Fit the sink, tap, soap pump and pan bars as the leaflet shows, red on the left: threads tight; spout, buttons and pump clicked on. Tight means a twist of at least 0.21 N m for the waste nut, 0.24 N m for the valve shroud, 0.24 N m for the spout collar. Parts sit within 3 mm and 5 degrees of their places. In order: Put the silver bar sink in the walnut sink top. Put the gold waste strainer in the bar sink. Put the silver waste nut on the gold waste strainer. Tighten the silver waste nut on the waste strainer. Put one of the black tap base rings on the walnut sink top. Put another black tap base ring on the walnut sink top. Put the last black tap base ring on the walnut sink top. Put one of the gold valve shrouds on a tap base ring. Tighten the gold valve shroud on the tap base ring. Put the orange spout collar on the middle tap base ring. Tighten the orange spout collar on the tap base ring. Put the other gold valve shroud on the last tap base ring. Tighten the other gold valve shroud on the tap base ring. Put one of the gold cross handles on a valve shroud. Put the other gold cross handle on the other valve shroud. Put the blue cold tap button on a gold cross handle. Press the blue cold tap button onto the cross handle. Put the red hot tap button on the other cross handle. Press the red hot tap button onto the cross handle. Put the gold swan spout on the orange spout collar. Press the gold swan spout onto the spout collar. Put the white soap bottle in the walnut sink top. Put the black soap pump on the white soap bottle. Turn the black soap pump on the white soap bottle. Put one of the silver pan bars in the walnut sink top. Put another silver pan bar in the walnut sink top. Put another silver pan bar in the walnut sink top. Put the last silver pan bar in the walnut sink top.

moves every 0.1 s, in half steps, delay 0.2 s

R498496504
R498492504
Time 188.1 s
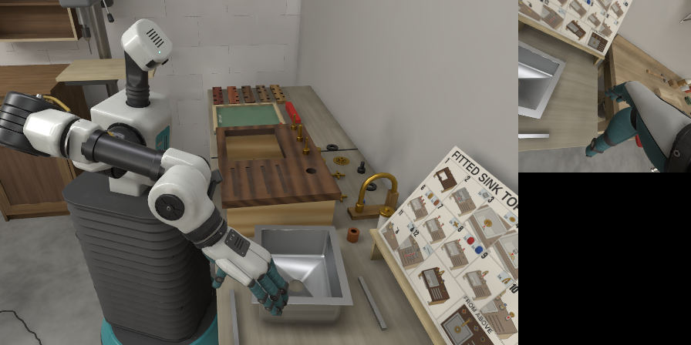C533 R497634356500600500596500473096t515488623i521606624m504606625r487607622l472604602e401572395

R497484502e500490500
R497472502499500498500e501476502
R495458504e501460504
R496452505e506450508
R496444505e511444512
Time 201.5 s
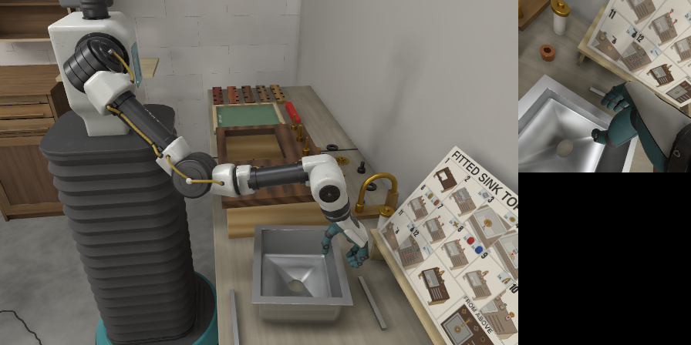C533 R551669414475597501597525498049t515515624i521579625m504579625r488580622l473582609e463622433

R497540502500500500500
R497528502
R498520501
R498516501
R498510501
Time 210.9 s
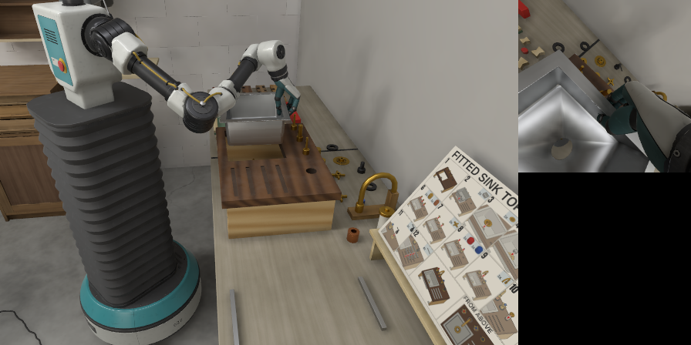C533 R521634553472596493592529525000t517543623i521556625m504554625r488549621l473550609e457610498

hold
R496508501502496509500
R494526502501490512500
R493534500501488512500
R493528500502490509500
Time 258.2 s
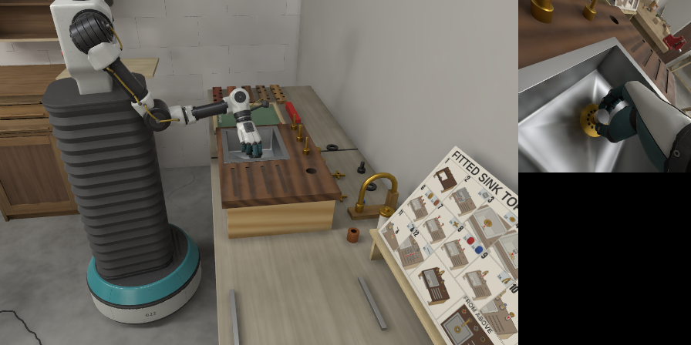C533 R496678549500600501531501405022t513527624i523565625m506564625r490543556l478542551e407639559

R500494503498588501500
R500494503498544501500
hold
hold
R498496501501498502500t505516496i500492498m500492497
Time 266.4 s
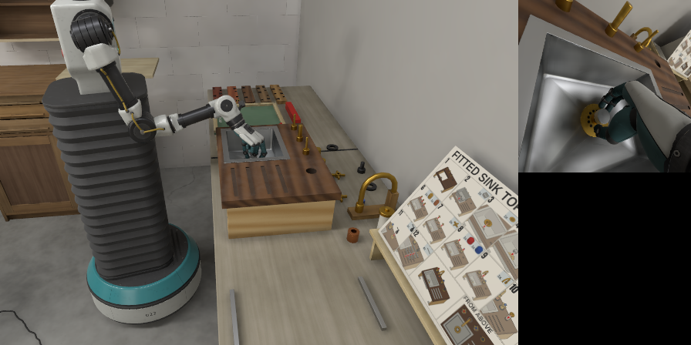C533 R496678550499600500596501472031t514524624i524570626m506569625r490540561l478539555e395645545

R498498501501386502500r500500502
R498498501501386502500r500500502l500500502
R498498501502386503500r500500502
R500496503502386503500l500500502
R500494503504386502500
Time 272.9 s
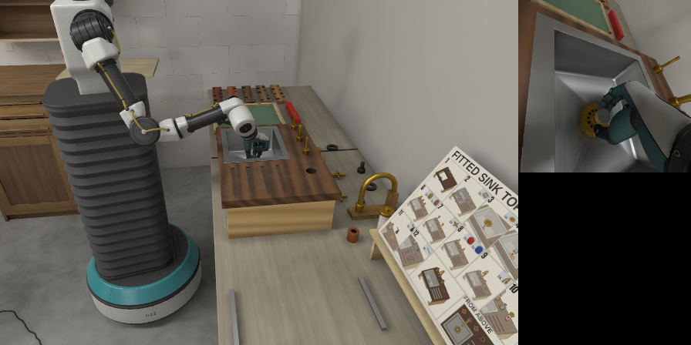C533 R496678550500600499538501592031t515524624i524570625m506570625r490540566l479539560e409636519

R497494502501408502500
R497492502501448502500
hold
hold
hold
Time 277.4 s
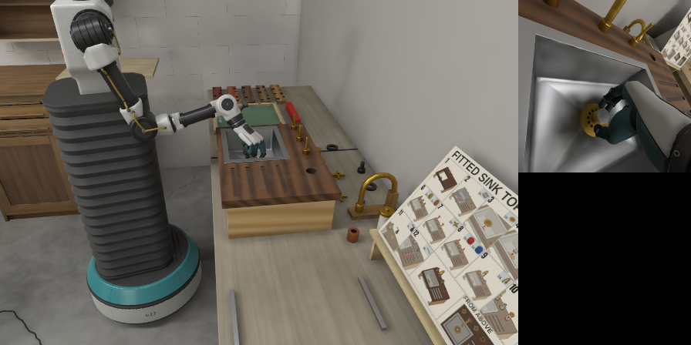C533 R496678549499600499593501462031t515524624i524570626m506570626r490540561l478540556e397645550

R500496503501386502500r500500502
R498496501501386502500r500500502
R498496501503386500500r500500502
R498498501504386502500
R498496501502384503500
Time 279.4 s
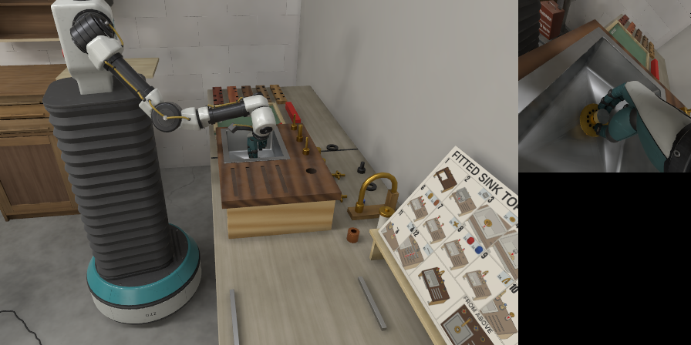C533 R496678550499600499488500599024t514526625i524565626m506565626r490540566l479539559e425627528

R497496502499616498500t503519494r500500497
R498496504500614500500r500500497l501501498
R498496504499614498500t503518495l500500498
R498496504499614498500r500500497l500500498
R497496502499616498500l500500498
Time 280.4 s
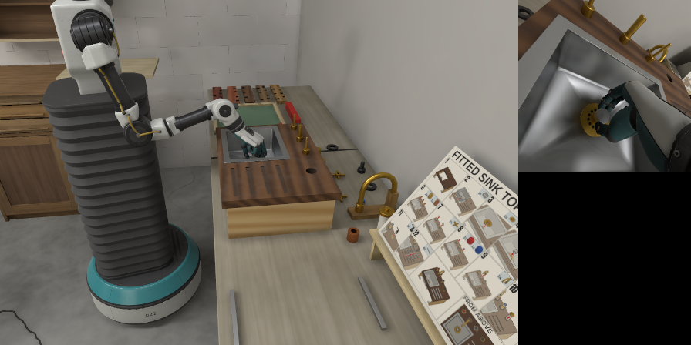C533 R496678549499600501597501477022t515528624i524565625m506565625r491541557l479540552e395646540

R500494503497622500500
R500494503497622500500t503519494r500501499l500501499
R498494501497622502500
R500494503497622502500
R498494501498620501500
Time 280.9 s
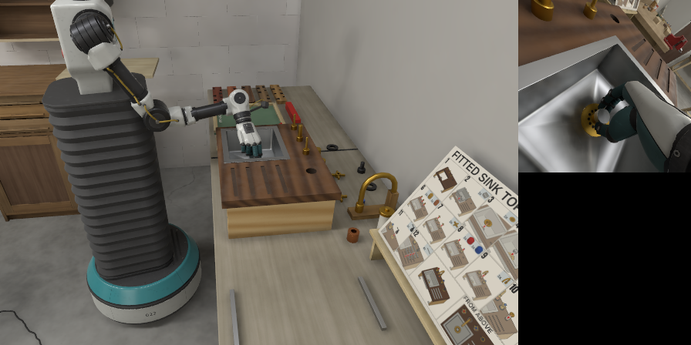C533 R496679550500600501541501409022t514528624i524565625m506564625r490542557l478541551e407640559

R498492501498588501500
R497492502500544503500
hold
hold
hold
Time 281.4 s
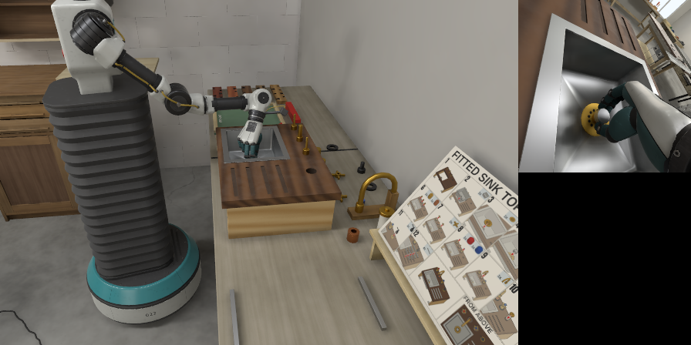C533 R496679550500600500462500408022t514528624i524565625m506564625r490542556l478542551e426625564

hold
hold
R498492501
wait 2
R498492501500498500500t502513497i499494499m499494498
R498492501500494500500t500503500i500499500m500499500
R498492501499480498500t500498500i500501500m500501500
R498494501499462498500t500497500i500503500m501503500
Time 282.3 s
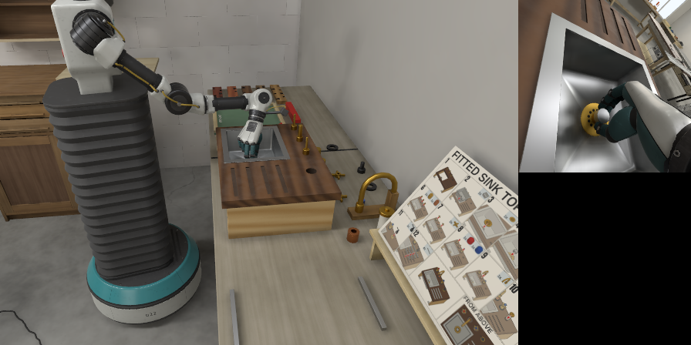C533 R496678550499600500462500407022t515528624i524565625m506565625r490542556l478542551e426625564

R497496502500428500500t500497499i500504499m500503499
R497498502501400502500i500502500
R496500501500384500500t500499500i500501500
R496498501500382500500
R497498500500380500500m500501500r500498503l500500502
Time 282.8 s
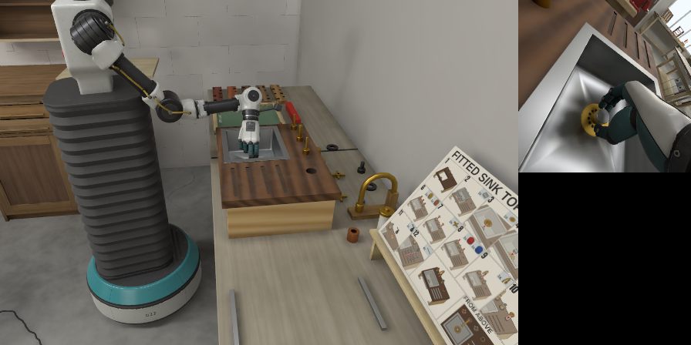C533 R497678550499600500507500400030t515524624i524569625m506569625r490542556l478542551e415634563

R498496501500380500500r500498506l501498505
R498498501502380499500r500499505l500498503
R498498501502382499500r500500503l501498505
R498498501502382499500r500500502l500499504
R498496501503384500500r500500502l501499504
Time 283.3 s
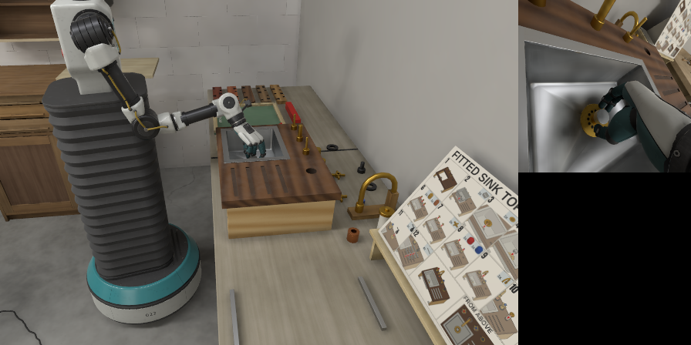C533 R496678550499600500588501453031t515524624i524569625m506570625r490540561l478540555e397645550

R497498502501384502500r500500502
R497498502501386502500r500500502
R500498503503386500500r500500502
R501496502504386502500r500500502
R500496500502386503500
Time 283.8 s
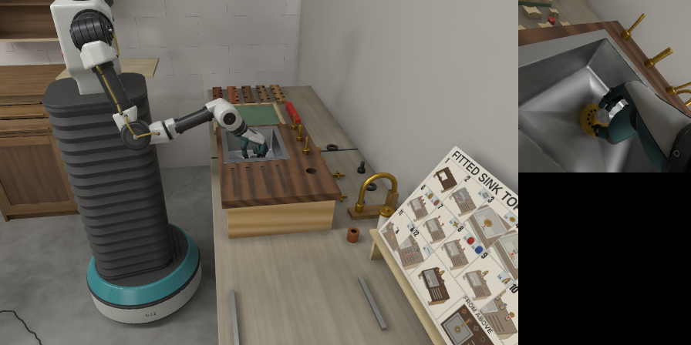C533 R496678550500600498588501548031t515524624i524569625m506570625r490540564l479539559e398642526

R498496501502386503500
R498496501502386503500
R498494501502384503500
R498494504501408502500
R495492504501450502500
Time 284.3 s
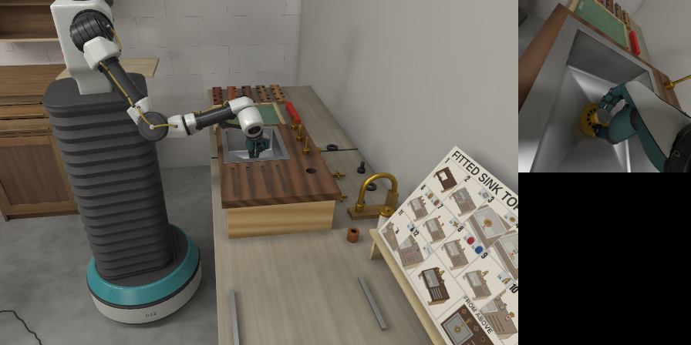C533 R496678549500600499511501599031t515524624i524569625m506570625r490540566l479539559e418631523

R494494502501484502500
hold
hold
hold
hold
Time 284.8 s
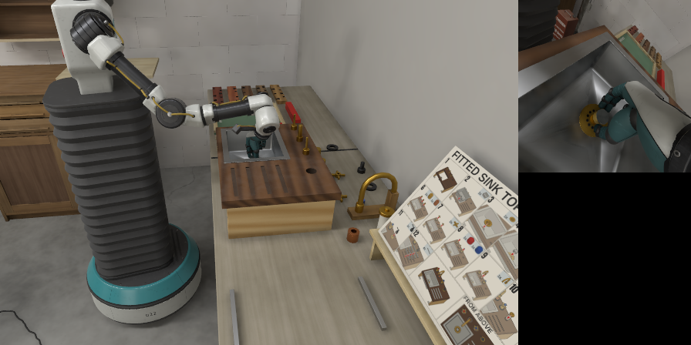C533 R496678550499600500469500595031t515524624i524569625m506570625r490540566l479539559e429624531

R500498503
R498500501
hold
hold
hold
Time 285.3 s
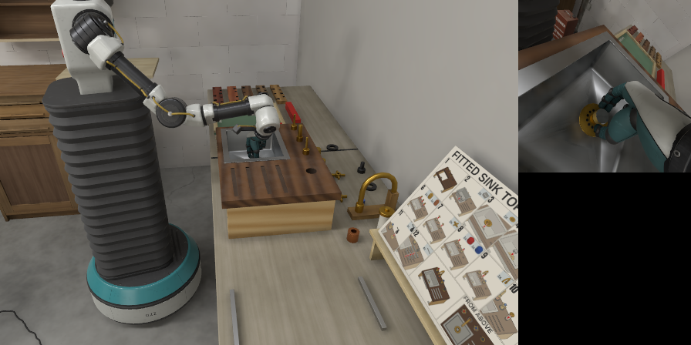C533 R497678550499600500470500595031t515524624i524569625m506570625r490540566l479539559e429624531

R496496501500502500500t500505500i500495500m500495500
R496496501500506500500
R497496502500520500500t500505500i500495500m500495500
R498496501499540498500t501501500i500499500m501500500
R497498500499572498500t501509498i499496499m500498499r500500499l500500499
R496498501499600498500t502516496i499493498m500495498r500500497l500500498
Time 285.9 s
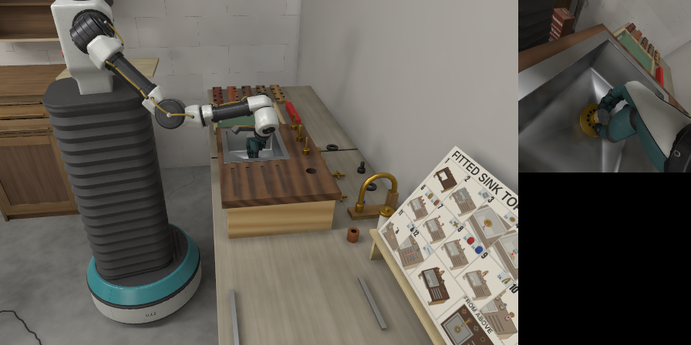C533 R496678550499600500475500597025t514526625i524566626m506566625r490540566l479539559e428625530

R496496501500614500500t502520494i498489497m499491497l501500497
R497496502500614500500t504519494r500500497
R498496504499614498500t505520494i498488496m499490496r500500497l501501497
R498496504499614498500r500500497
R498496504499614498500r500500497l500500498
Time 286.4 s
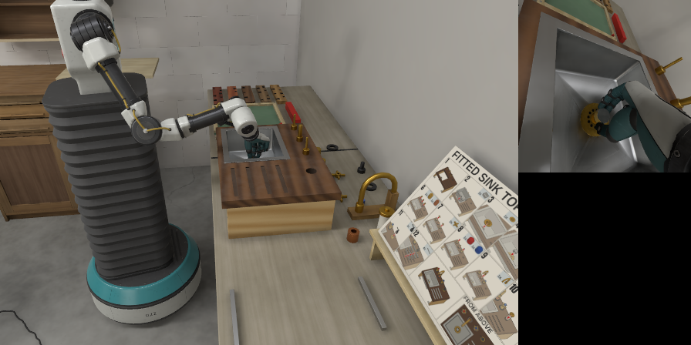C533 R496679549499600500551501586022t513529624i524566626m506565625r490540563l479539557e408636519

R498496504499614498500m500491497r500500497l500500498
R498496504497618500500
R500496503497620500500
R500496503497620500500r499501498l500501498
R500496503496620501500
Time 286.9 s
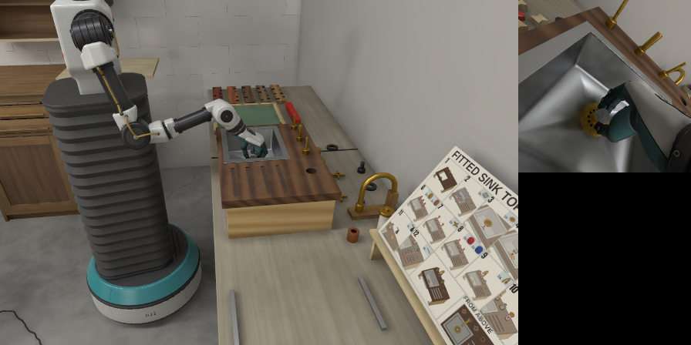C533 R496679549499600501600501506021t514528624i524565625m505565625r491540559l479540553e395645535

R500496503496622501500
R500496503496622501500r500502499l500501499
R500494503497622500500
R500494503498620501500
R500494503498620501500
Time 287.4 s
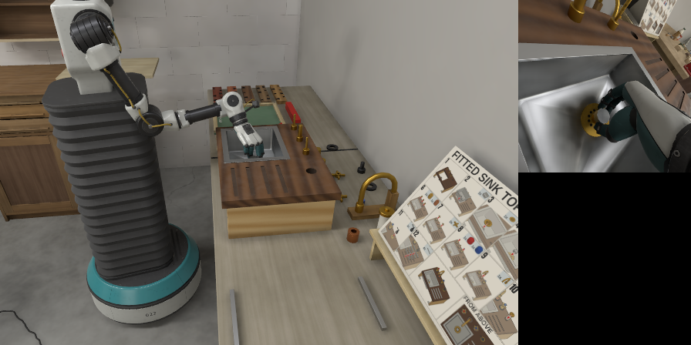C533 R496679549500600501566501425021t514528624i524565625m505564625r490541557l479541551e403642557

R500494503497618502500
R498494501497588502500
R498492501500546503500
hold
hold
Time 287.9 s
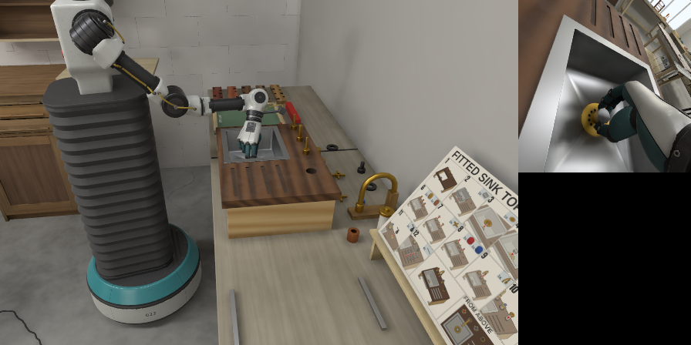C533 R496679550500600500468500405021t514528624i524565625m505564625r490542556l478541551e425626564

R498494501498498501500t504518495i498490497m500492497
R498494501498494501500t501508498i499495499m500497499
R498494501500480500500t500499500i500501500m500501500
R498496501500460500500t500497500i500502500m500503500
R498496501500428500500t500496500i500504500m500504500
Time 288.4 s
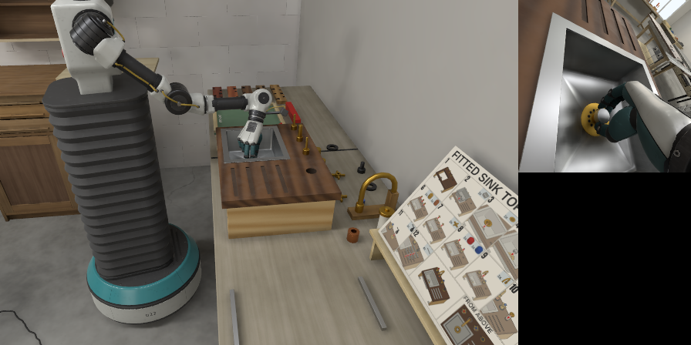C533 R496679550499600500463500407022t514528624i524565625m505564625r490542556l478541551e426625564

R497498502500400500500
R495498504502384499500
R494496502500380500500m500501500r500500503l500500503
R497496500500380500500t501500500m501501500r500499504l500499503
R497496500500380500500r500500505l501498506
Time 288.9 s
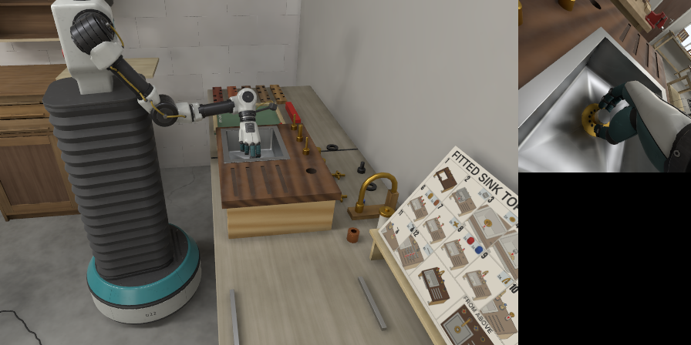C533 R496679550499600500526501403031t514523624i524569626m505569625r490542556l478541551e411637561

R498498501502380499500r500500504l500499504
R498498501502380499500r500500503l500500503
R500498503502380499500r500500502l500500502
R500496503500384500500r500500502
R498496501501386502500
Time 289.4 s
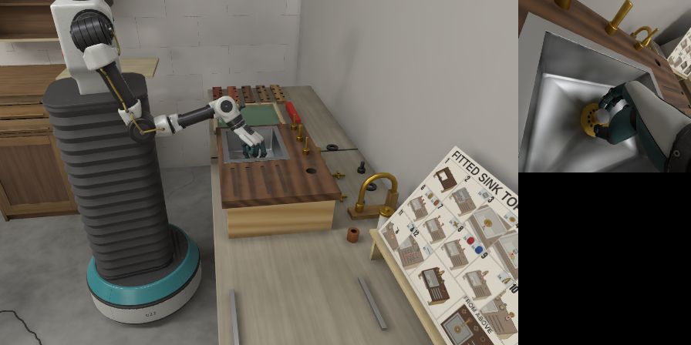C533 R496679549499600500596501471031t515523624i524570626m506570625r490542562l478540557e395646545

R498498501501386502500r500499501l501500501
R498498501504384502500r500499501
R498498501504386502500
R500494500502386503500r500499501l500499501
R500494503501386502500
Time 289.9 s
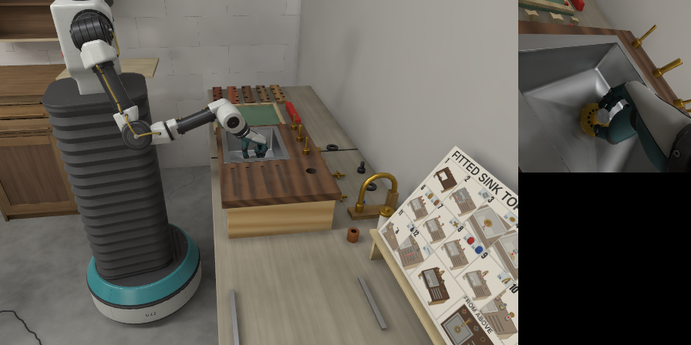C533 R496679550500600499577501564031t515523624i524570626m506570625r490541565l479540559e401640522

R500494503502386503500
R498496501502384503500
R497494502502408503500
R495492504501450502500
R494494502500484500500
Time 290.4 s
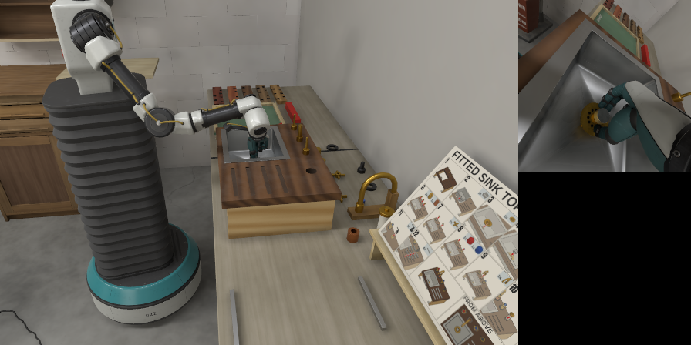C533 R497679549500600499491501600031t515523624i524570626m506570625r490540566l479539560e423628526

R494496499500498500500
R497496500
hold
hold
R497498502500502500500t500505500i500494500m500495500
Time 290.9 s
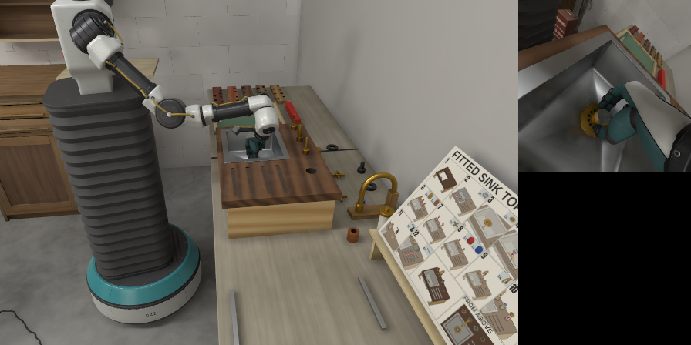C533 R496679549499600500470500595031t515523624i524570626m506570625r490540566l479539560e429624531

R497496502500506500500
R497496500500520500500t500505500i500494500m500495500
R498496501500540500500t500501500i500499500
R497498500499572498500t501514497i499493498m500494498r500500499l500501499
R497498500499600498500t503526491i498486495m499489495r500500497l501500497
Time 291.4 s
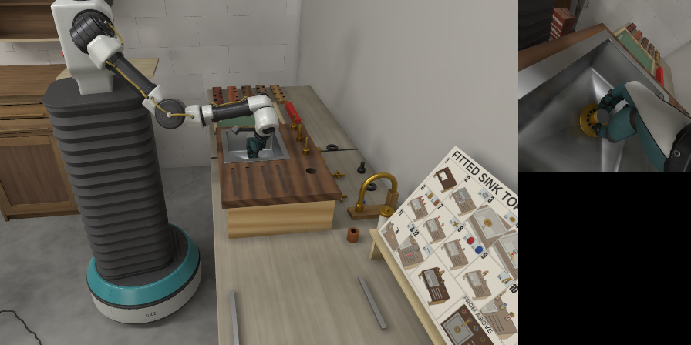C533 R496679550499600500475500597025t515526625i524565626m506565626r490540566l479539560e428625530

R496496501499612498500t505535485i497481493m499484492l501500497
R497496502500616500500t506533486r500500497l501501497
R498496504500616500500t506534486i496480493m500483493r500500497l501501497
R498496504499614498500r500500497
R498496504499614498500r500500497l500500498
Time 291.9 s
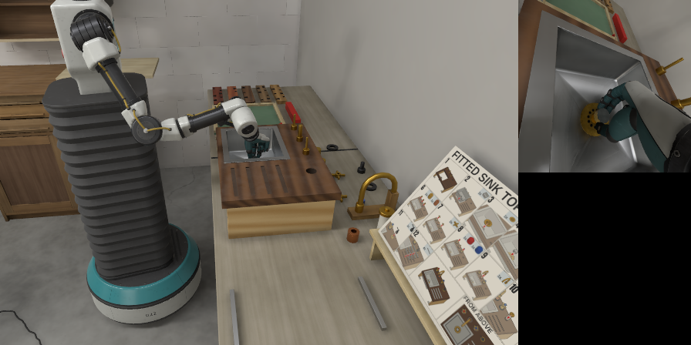C533 R496679549499600499551501586020t513529624i525564626m506564625r490540563l479539557e408636519

R498496504499614498500
R498496504497602500500t508534485m498483492r500501497l500500498
R498494504497584500500
R498494504497572500500
R500494503497568500500r499501499l500501499
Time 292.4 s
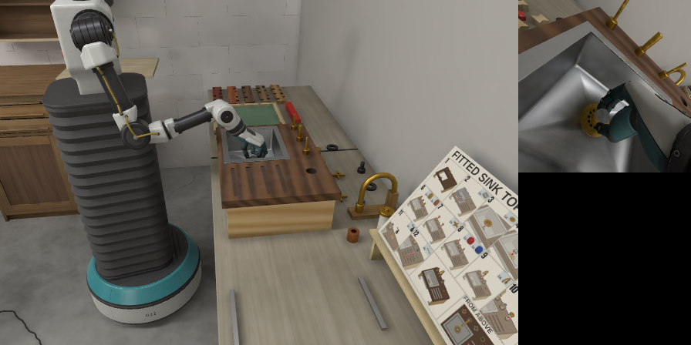C533 R496679549499600501600501510020t513529624i525564626m507564625r490540559l479540553e395645534

R500494503498568501500
R501494504498568501500
R501494504498566501500i496480492r500501499l500501499
R501494504498566501500
R501494504498568501500
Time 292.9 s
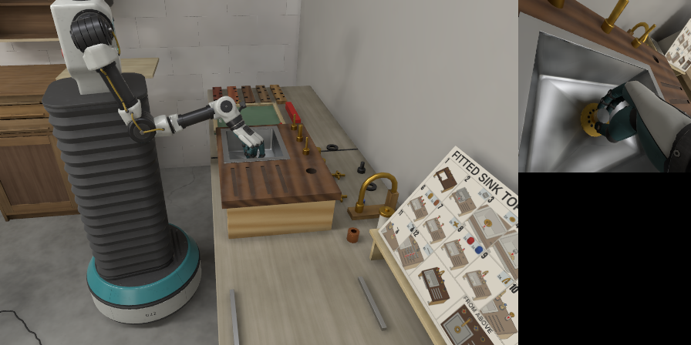C533 R496679549500600501588501452020t515529624i525564626m505563625r490542557l478541552e396645549

R501494504498568501500
R500494503498568501500
R500494503498566501500
R500494503498566501500
R501494504498566501500m500485493r500501500
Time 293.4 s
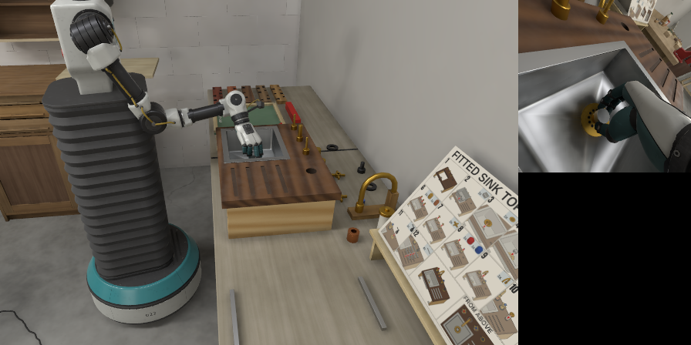C533 R496679549500600501549501413020t515528624i524564626m505563625r490542556l478542551e405641558

R500494503498568501500
R500494503498568501500
R500494503500568503500
R500494503500566503500
R498492501501548502500
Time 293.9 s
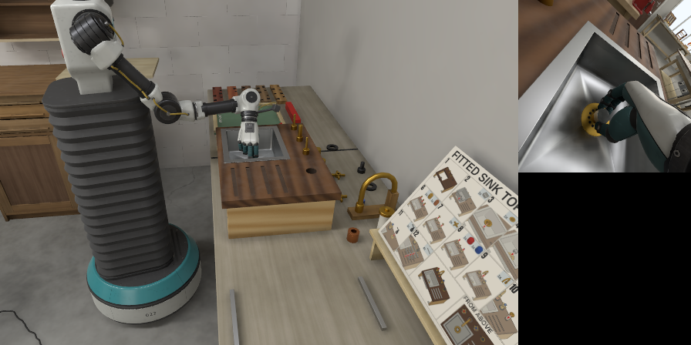C533 R496679550500600500494500400020t515529624i524564626m504563625r490543556l478542551e418632563

R498492501500524500500
hold
hold
hold
hold
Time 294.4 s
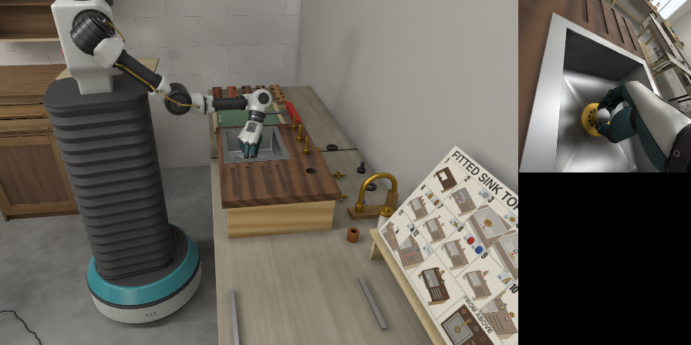C533 R496679550500600500463500407020t512529624i524564625m505564625r490543556l478542551e426625564

hold
R498492501
R498490501500502500500
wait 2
R498492501500498500500t506523492i497486495m501489495
R498492501500494500500t501506499i499497499m500497499
R498492501500480500500t500499500i500502500m500501500
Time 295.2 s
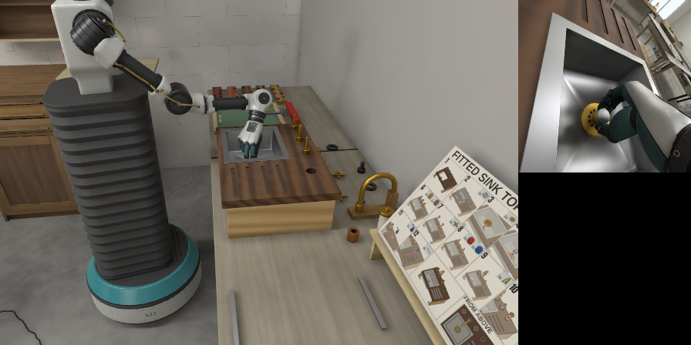C533 R496679550499600500462499407020t513529624i524564625m505564625r490543556l478542551e426625564

R498492501502462499500t500497500i500503500m499503500
R497494502502436499500t500495500i500505500m500506500r500500501l500500501
R496498501500414500500t502496500m501505500r500497503l500499504
R496500501500400500500t502498500m502503500r500498506l500499503
R496498501500398500500t502500500m501500500r500500504l501498505
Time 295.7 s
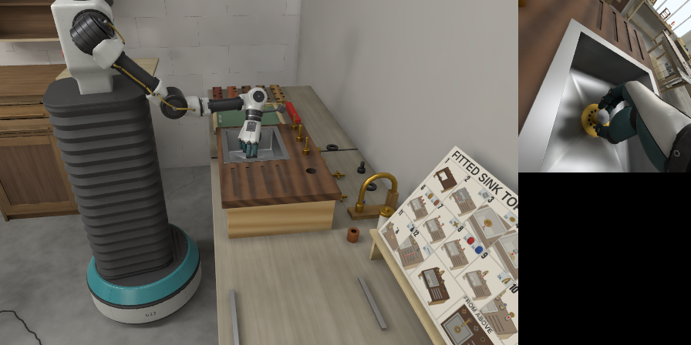C533 R497678550500600500486500401028t513525624i524568626m504568626r490543556l478542551e420630563

R496498501500398500500t501501500r500500503l500500503
R496498501500398500500m500499500r500500502l500500503
R498498501500398500500r500500502l500500502
R498496501500404500500r500500502
R498496501500436500500r500500502
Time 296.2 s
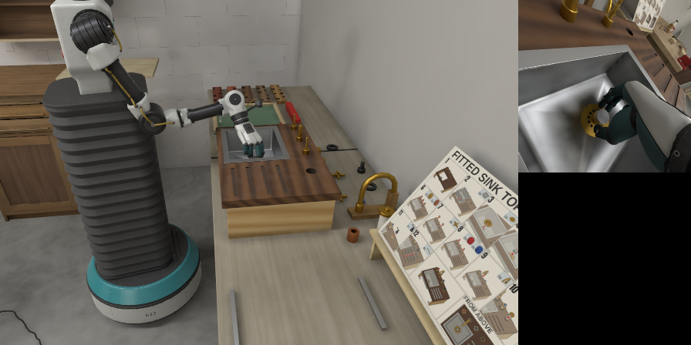C533 R496678550499600500566501425032t515523624i524570626m506570626r490541562l478540557e401643556

Rl501500501
Rr500500502
Rr500499501l500499501
Rr500499501l500499501
hold
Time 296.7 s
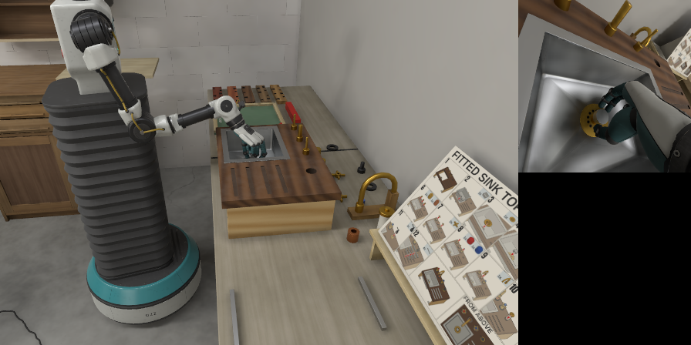C533 R496678549499600500593501462032t515523624i524570626m506570626r490541565l479540559e396645547

hold
R497500500
hold
R498500501
hold
hold
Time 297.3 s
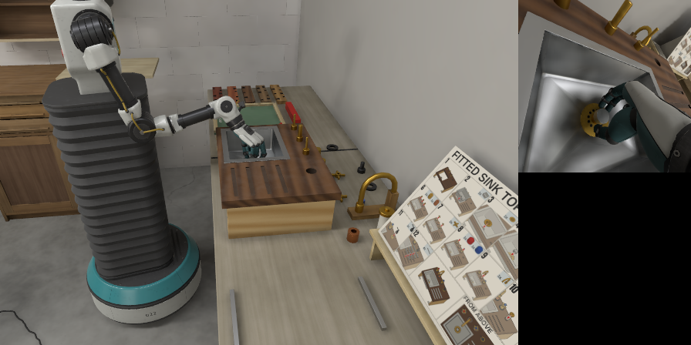C533 R496679549499600500592501462032t515523624i524570626m506570626r490540566l479539560e396645547

hold
R498496501500502500500t500505500i500494500m501494500
R498496501500506500500
R497498502499520498500i500494499m500494499
R498498504499536498500t501506499i499496499
R500498503500548500500t502519494i498491497m499491496r500500498l500501498
R498496501500554500500t505531488i497485495m499485493r500500497l501500497
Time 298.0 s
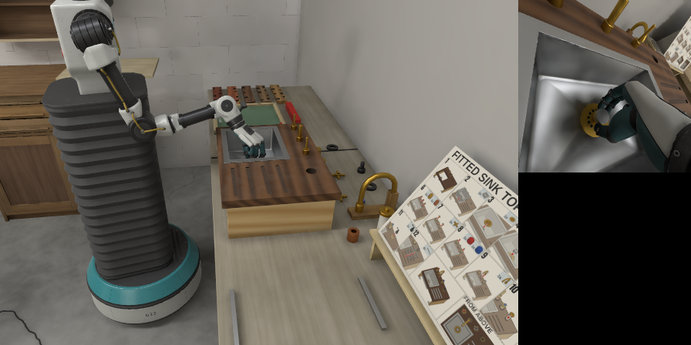C533 R496679549499600500590501457025t514526625i524566626m507565626r490540566l479539560e396645549

R498496501500558500500t506534486i498483494m499483492l501500497
R498496501497558500500i497483494r500500497l501501497
R500494500498558501500i497483494m500483493r500500497l501500497
R497494500500558500500t510532486r500500497l500500498
R497494500500560500500t512533486m500483492r500500497l500500498
